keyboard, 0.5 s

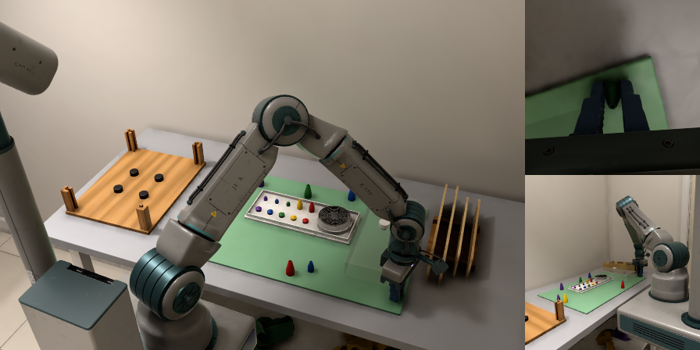R 279 1003 885, 0 100 0, -60 0 -80, 16. Base. Camera 1026, -2 59 81, 100 4 0

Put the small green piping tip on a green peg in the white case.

> r57 x16
